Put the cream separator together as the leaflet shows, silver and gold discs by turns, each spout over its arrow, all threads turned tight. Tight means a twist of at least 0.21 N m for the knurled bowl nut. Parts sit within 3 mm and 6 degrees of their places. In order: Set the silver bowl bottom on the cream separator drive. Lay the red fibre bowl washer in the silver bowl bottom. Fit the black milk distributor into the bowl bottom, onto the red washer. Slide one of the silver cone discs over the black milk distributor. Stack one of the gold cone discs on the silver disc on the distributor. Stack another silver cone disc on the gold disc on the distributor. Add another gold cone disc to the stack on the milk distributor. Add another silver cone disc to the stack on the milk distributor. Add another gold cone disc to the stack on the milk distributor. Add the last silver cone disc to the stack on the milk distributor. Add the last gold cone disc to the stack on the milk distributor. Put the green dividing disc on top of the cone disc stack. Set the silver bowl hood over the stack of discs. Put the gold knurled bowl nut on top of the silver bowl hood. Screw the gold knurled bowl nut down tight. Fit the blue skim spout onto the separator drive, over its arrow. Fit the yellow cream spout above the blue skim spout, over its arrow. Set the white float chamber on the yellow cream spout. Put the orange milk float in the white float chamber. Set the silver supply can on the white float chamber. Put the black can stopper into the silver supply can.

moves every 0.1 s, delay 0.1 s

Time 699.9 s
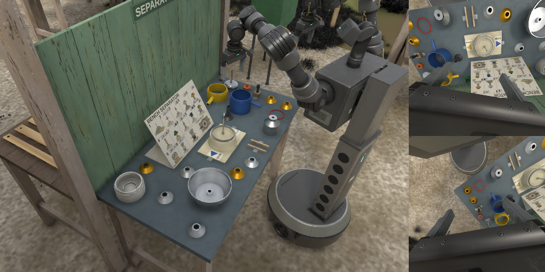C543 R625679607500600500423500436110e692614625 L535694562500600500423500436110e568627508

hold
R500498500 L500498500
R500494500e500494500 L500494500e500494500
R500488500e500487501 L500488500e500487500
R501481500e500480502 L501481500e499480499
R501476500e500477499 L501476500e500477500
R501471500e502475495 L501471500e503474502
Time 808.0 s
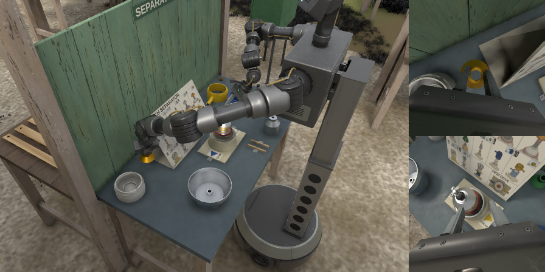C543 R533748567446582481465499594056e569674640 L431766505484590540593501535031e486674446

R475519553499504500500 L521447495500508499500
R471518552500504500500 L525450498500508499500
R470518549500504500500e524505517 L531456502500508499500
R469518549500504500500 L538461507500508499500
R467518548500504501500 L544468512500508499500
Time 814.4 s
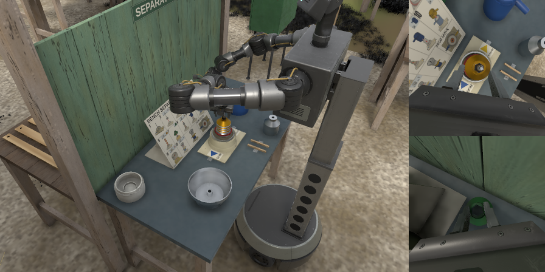C543 R485779627443582490482500598031e579692644 L524746548507591541599499484054e481664474

R521446486500494500500 L458501468498465500500e501488473
R521446485500494499500 L456504468497465500500
R523447483499493499500 L456505467497465499500
R524448480499493500500 L457504467497466500500
R527453476500493500500 L457504466498466500500
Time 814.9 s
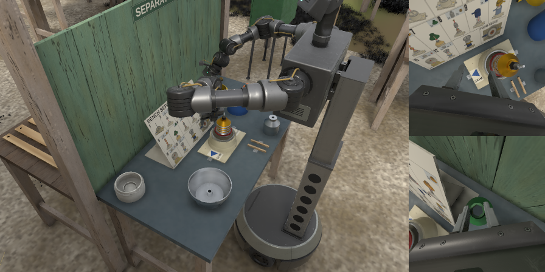C543 R495753620445582485472499596031e586674657 L504745533485593535591499541054e481658461

R528458470500493500500 L458504466498465499500
R529465464500493499500 L461504468498469499500e503493485
R530472458499494499500 L465504472498474499500
R530480454500494499500e492484496 L473503479499483500500
R531487450500493500500e488489492 L482502486499491500500
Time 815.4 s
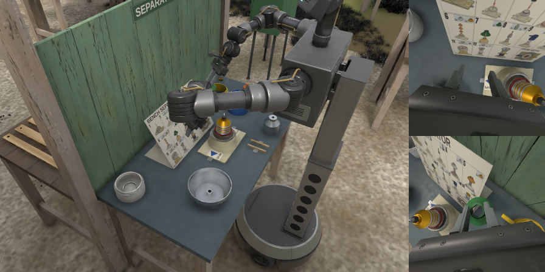C543 R509733605446582479462499593031e590663662 L484747517472594520558500582054e483656452

R530492448500493500500e482491488 L490501491
R530497446499493499500 L496500496500499500500
R527499445499494499500 L499500499
R525499446500494500500
R521501446500494500500
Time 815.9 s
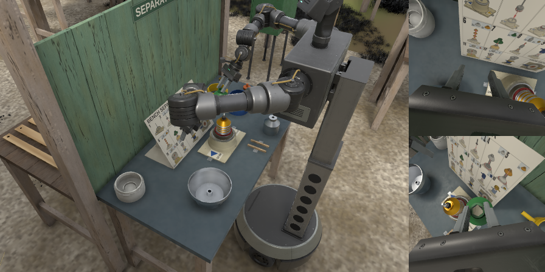C543 R524729579449582473452500588031e581659655 L479747513471594517550500586054e484656448

R515501446500494500500
R505501450500495499500
R493502459500496500500
R487504471500498500500
R490507483
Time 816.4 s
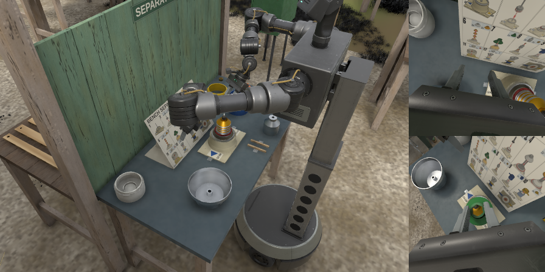C543 R528730555452582469445500583031e565659637 L479747513470594517550500586054e484656448

R495507493
R499505498
hold
hold
hold
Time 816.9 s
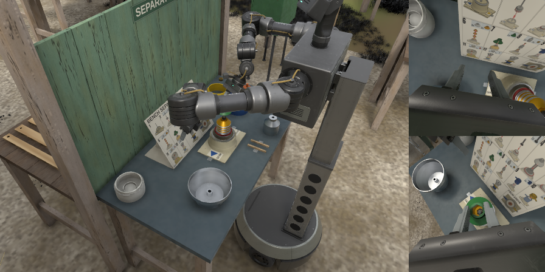C543 R526733550452582468444500583031e562662633 L479747513470594517551500586054e484656448

hold
hold
R501509501
R501520501500499500500
R501529501e505525503
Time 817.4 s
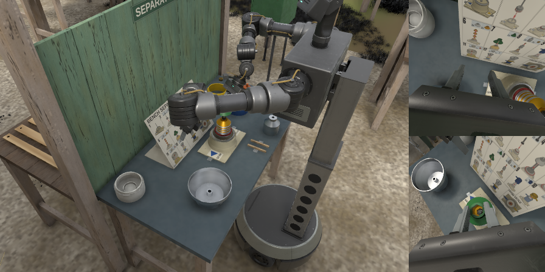C543 R526735550452582468444500583031e562662633 L479747513470594517550500586054e484656448

R500529501
R500525501
R501519500
R500512500
R500509500
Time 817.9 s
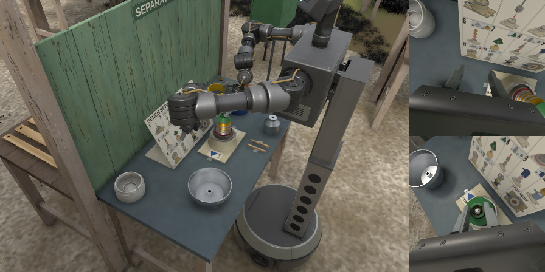C543 R526747551453582468444500583031e565674634 L479747513470594517550500586054e484656448

R500508500
R501507500
R500504500
hold
R500500500
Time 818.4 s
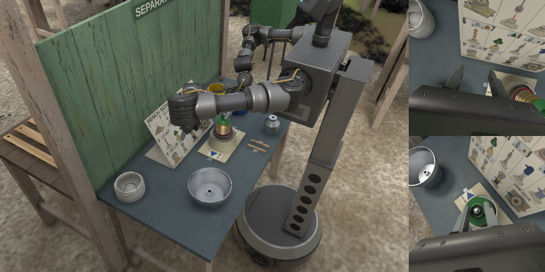C543 R526750551452582468444500583031e566677634 L479747513470594517551500586054e484656448

hold
hold
R500500500500500500540
hold
hold
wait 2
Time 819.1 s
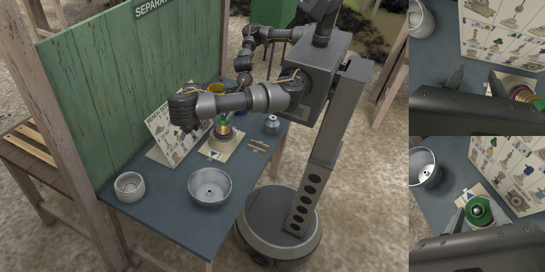C543 R526750551452582468444500583064e566678634 L479747513470594517550500586054e484656448

hold
R504495502
R511486506500498500500
R523480511500492500500
R537482515500482500500
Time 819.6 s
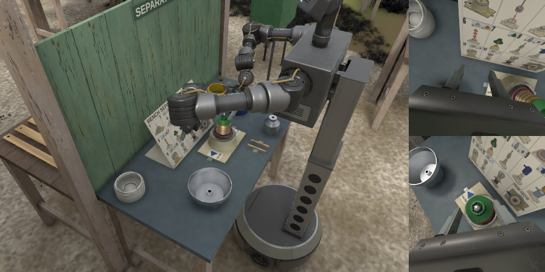C543 R528747552453582467442500582071e566676635 L479747513471594517551500586054e484656448

R548491518500474500500
R554502518500469500500
R558510518500467500500
R559513517500466500500e542510533
R559514517500466499500e537504528
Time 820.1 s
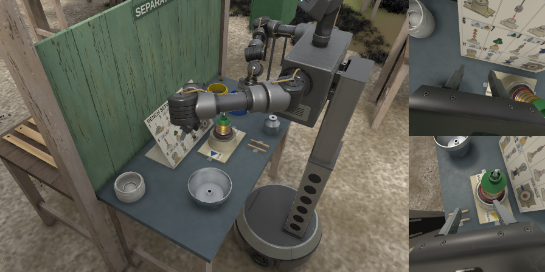C543 R553746560472582450412499547071e582676653 L479747514470594517551500586054e484656448

R558514517500466499500
R558514518500466499500
R559514520500466499500
R559513520500467499500
R556513520500468499500
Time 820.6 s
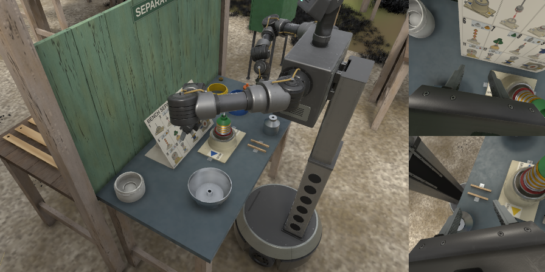C543 R581752569504582443400499492071e598677664 L479747513470594517550500586054e484656448

R547514517500473499500
R535517513500481500500
R521518507500489500500
R510517504e500508497
R503512502501498499500e496504497
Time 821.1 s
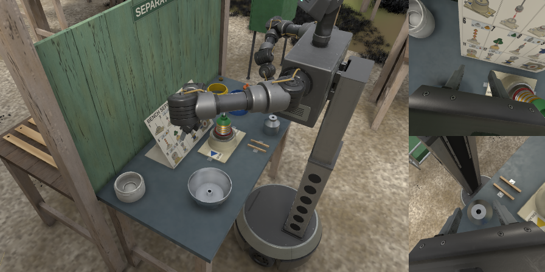C543 R599760575523582447409499459071e604681666 L479747513470594517550500586054e484656448

hold
hold
R500500500
hold
hold
R500509500
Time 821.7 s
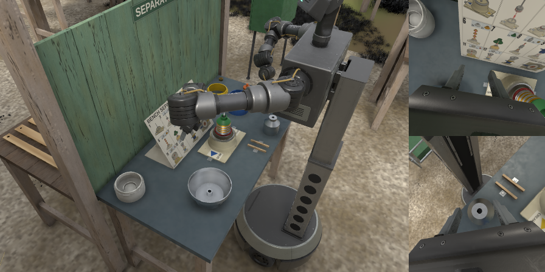C543 R599762576524582448409500458071e603682665 L479747513470594517551500586054e484656448

R499518499
R499524499
R499523500500500501500
R500518501
R500512500
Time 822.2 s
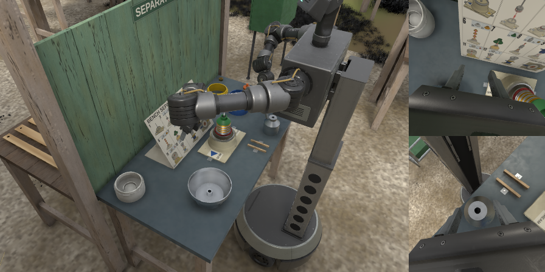C543 R599771575524582448409500458071e603688664 L479747513470594517551500586054e484656448

R500506500
hold
hold
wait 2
R500500500500500500460
R500500500500500500460
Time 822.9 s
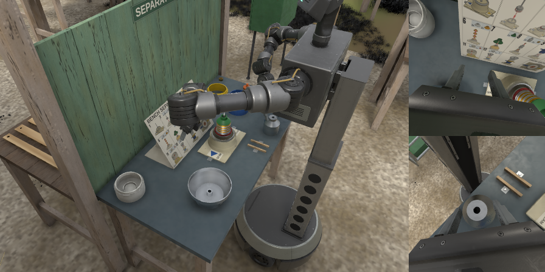C543 R599773575524582448409500458071e604690663 L479747513470594517550500586054e484656448

R500500500500500500460
R500500500500500500460
R500500500500500500460
R500500500500500500490
R499493501500500500490
R497481502500501500490
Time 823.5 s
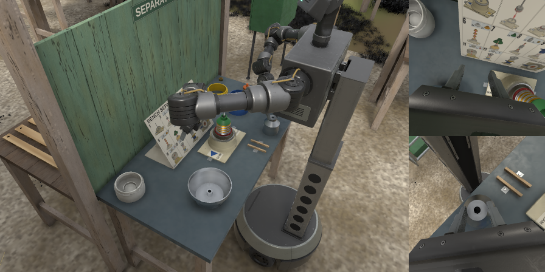C543 R599773575524582448409500458044e604690663 L479747513470594517550500586054e484656448

R489469507500504500500
R476461515500509500500
R464462523499515500500e512463515
R455466528499519500500
R450470526500521500500
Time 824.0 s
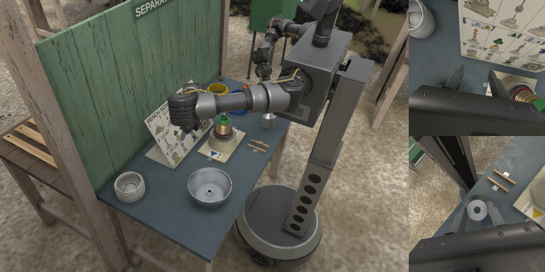C543 R591759581518582446405500468044e606678668 L479747513470594517551500586054e484656448

R448470521500522500500
R446468512500522501500
R446467504500522501500
R446466496500521500500e483481495
R446466491500521500500e477482492
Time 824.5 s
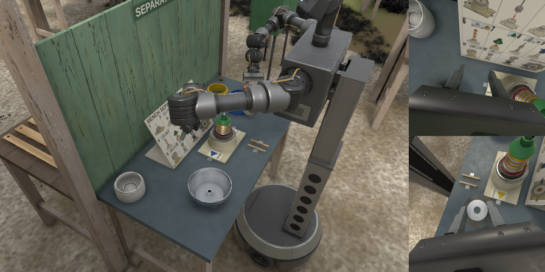C543 R566744590497582443400500504044e609667671 L479747513470594517550500586054e484656448

R447466487500521500500e473480489
R448466483500522501500
R450465480500522501500
R453466476500522501500
R457467471500521500500
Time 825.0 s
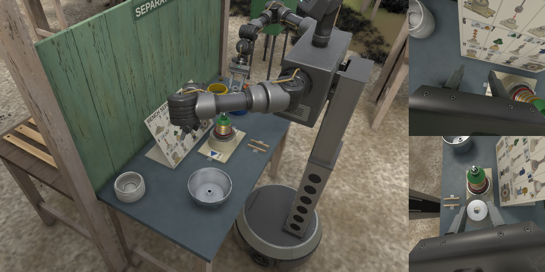C543 R540728583477582448408500540044e596658665 L479747513470594517550500586054e484656448

R464470466500521500500
R475475461500520500500
R487481457500518501500
R498488456500515500500e464480460
R505494455499512500500e466483458
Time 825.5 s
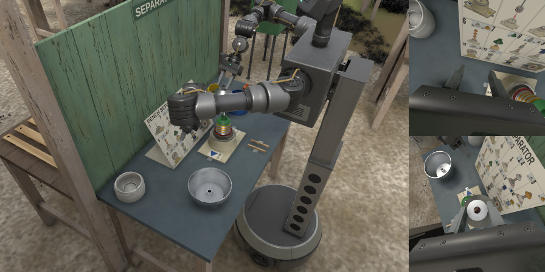C543 R524715566461582459427499568044e577648650 L479747513471594517550500586054e484656448

R506499463499508500500
R505504475500504500500
R502505488
hold
hold
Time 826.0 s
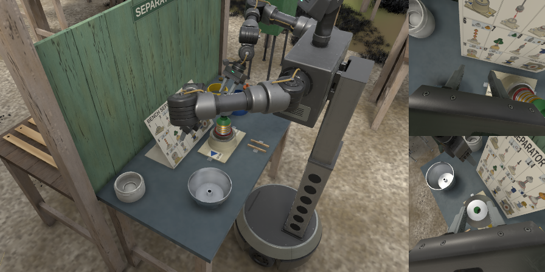C543 R526715550456582464436499577044e565644635 L479747513470594517550500586054e484656448

hold
hold
hold
R501511500499500500500
R501523500
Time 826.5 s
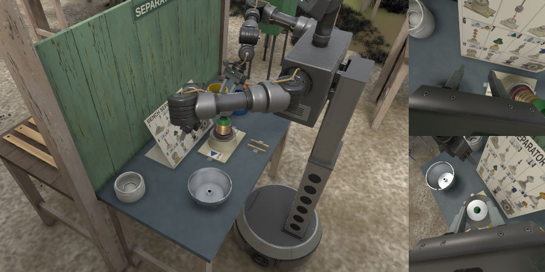C543 R526715550456582464436500577044e565644635 L479747513470594517551500586054e484656448

R501538501
R500544500
R501547500
R501543500
R501532500
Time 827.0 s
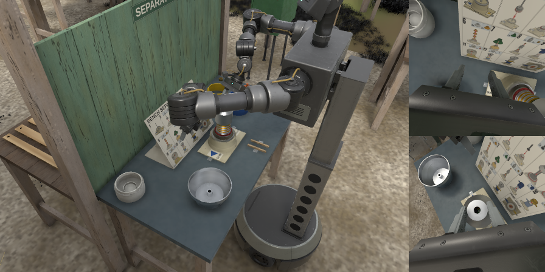C543 R526733550456582463436500577044e564662636 L479747513470594517550500586054e484656448

R501522501e503518500
R500514500e502512500
R500510500e501507499
R501509500
R501508500
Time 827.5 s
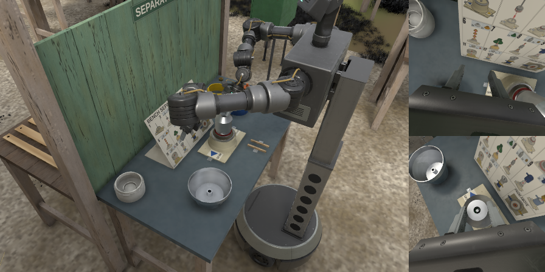C543 R526745550456582463436500577044e566672636 L479747513470594517551500586054e484656448

R501507500
R500505500
R500503500
hold
hold
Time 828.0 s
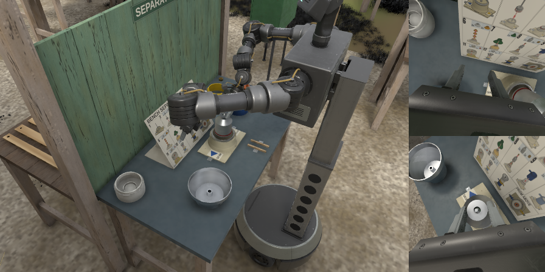C543 R526748550456582463436500577044e566675636 L479747513470594517550500586054e484656448

hold
hold
R500500500500501500522
hold
hold
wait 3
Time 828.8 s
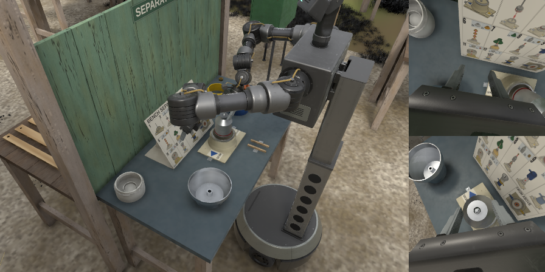C543 R526748550456582464437500577066e566675636 L479747513470594517550500586054e484656448

R504494504500501500500
R509484510500503500500
R512476522501511499500
R514474537503523496500
R512477550503532493500
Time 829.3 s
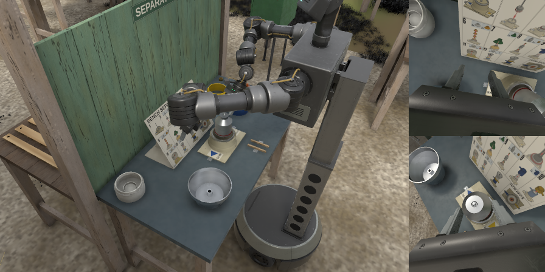C543 R529742556454583468444500583066e567670638 L479747513470594517551500586054e484656448

R509483558503537492500e496449497
R507489561503537492500
R506490564502538492500
R507491564501538491500e510460507
R508491564500538491500e514461510
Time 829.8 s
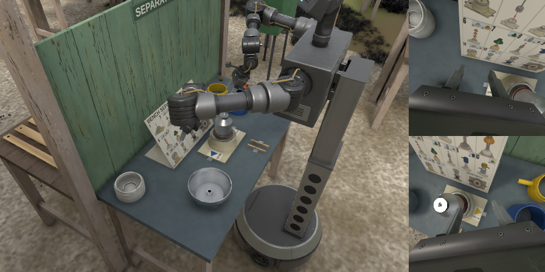C543 R533734584455589499501501600066e567649640 L479747513470594517550500586054e484656448

R508490560499535492500e517470512
R507491553498530494500e520483517
R505493542499522495500
R504496530499512497500
R502498516500505499500
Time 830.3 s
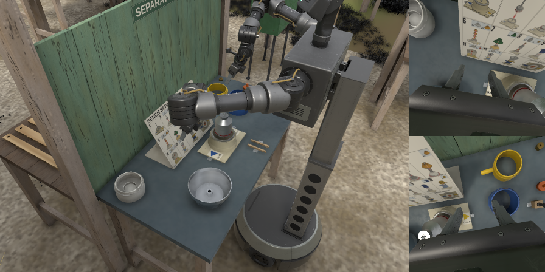C543 R537730610470594517549500587066e576636647 L479747513470594517550500586054e484656448

hold
R500499501
hold
hold
hold
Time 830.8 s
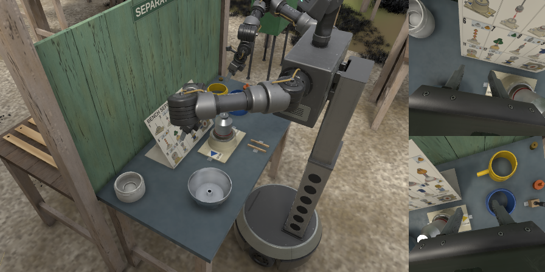C543 R537730612470594517551500586066e578636649 L479747513470594517550500586054e484656448

R501504500e500503500 L500504500e500504500
R500511500e500510500 L500510500e500510500
R500519499e500518500 L500519500e500518500
R499525499e500525500 L500525500e500524501
R500530500e499529501 L500530500e500529500
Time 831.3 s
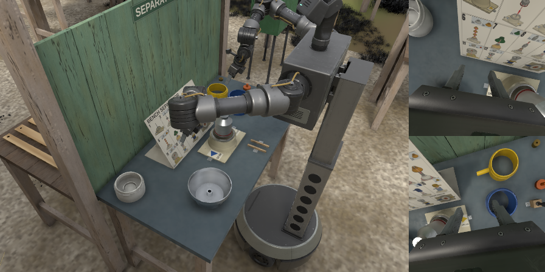C543 R537735612470594517551500586066e578640649 L479753513470594517550500586054e484659448

R500527500e500527501 L500527500e500527500
R501525500e500525501 L500525500e500525500
R500522500e501522500 L500522500e500523500
R500523500e501523500 L501523500e500524500
R500524500e500524500 L500524500e500524500
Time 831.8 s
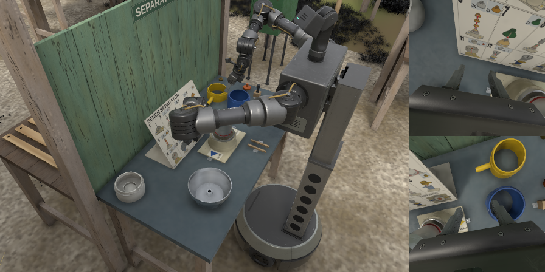C543 R537748612470594517551500586066e578653649 L479766513470594517550500586054e484672448

R500524500e500524500 L500524500e500524500
R500523500e500524500 L500523500e500523500
R500520500e501521500 L500519500e500521500
R500513500e502514500 L500513500e500515500
hold
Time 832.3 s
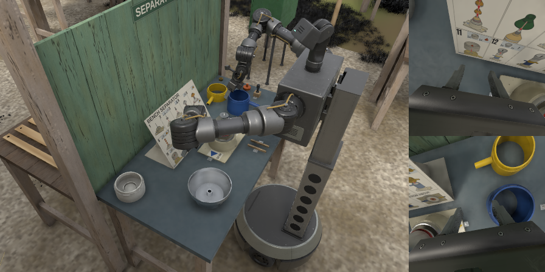C543 R537759612470594517551500586066e578664649 L479776513470594517551500586054e484684448

hold
hold
R501501500
hold
R500501500500500500490
R500502508
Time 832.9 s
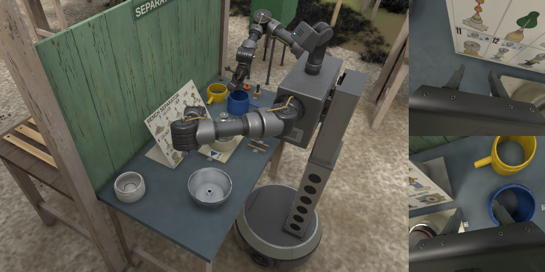C543 R537760612470594517551500586066e578666649 L479777513470594517551500586054e484686448

R499504520500499500500
R498507536500499501500
R497509547501498502500
R497511555501497502500
R496510556501497503500
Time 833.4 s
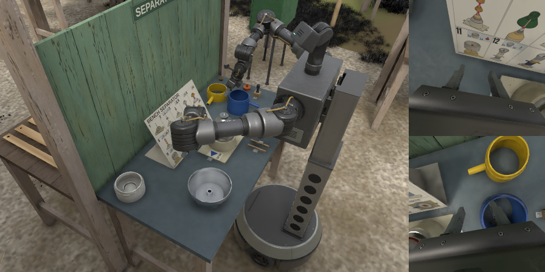C543 R536762624469594517550500587056e587670657 L479777513470594517550500586054e484686448

R496511557501497503500e539514526
R496511556502497503500e536511521
R496510557502497503500
R497511555502497503500
R496510557502497503500
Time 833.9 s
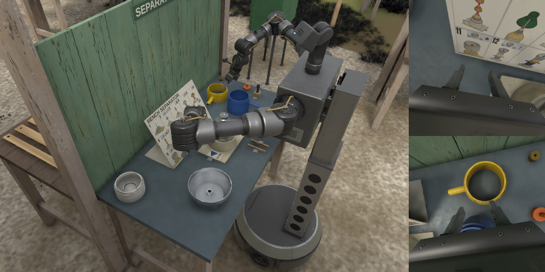C543 R534768652464592518545500589056e605676669 L479777513470594517550500586054e484686448

R496510556502496503500
R496510556501496503500
R496510556501497503500e513510505
R496510556501497503500e508509503
R496510556502497504500e505510502
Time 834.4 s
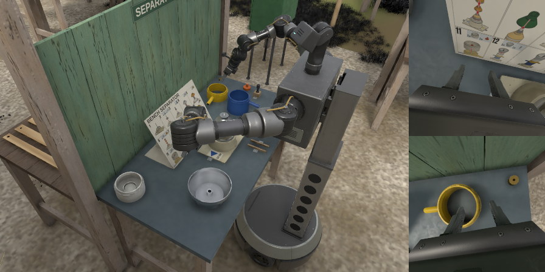C543 R532773679460590517540500592056e616682674 L479777513470594517551500586054e484686448

R496511555502497504500
R496512554502497503500
R496514548501497502500
R497518539
R497518526
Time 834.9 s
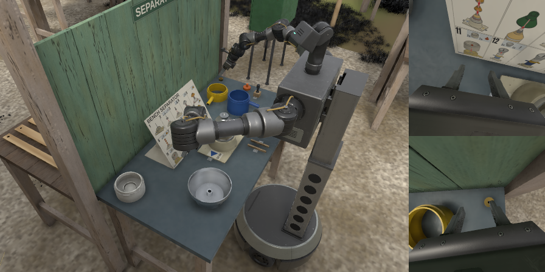C543 R531779706454587517535500594056e614689674 L479777513470594517550500586054e484686448

R498515513501500501500
R499509504
hold
hold
R500500499
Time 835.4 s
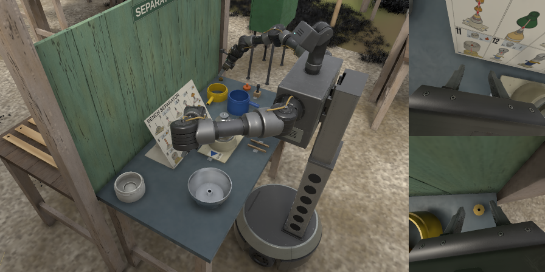C543 R530785713453587517534500594056e610695672 L479777513470594517551500586054e484686448

hold
hold
hold
R500509500
R500518500
R500525500
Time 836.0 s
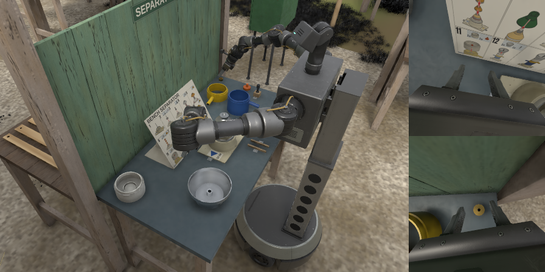C543 R530787713453587517534500594056e610695672 L479777513470594517550500586054e484686448

R499524500 L500500500
R500519499
R500512499
hold
hold
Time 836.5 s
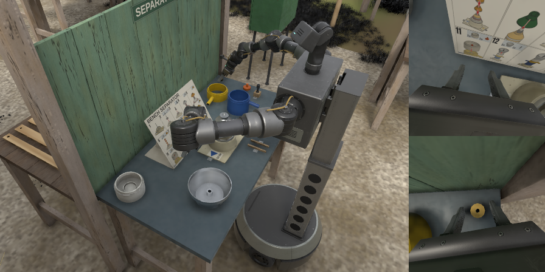C543 R530796713453587517534500594056e607703670 L479777513470594517551500586054e484686448

R500500500
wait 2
R500500500499500500460
R500500500499500500460
R500500500500500500460
R501499500501500500460
R501499500500500500460
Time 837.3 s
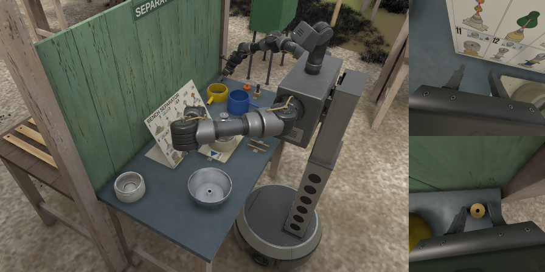C543 R530796713453587517534500594040e607703669 L479777513470594517550500586054e484686448

hold
R500493499
R499480498500499500500
R499469488500496500500
R499465471500492500500
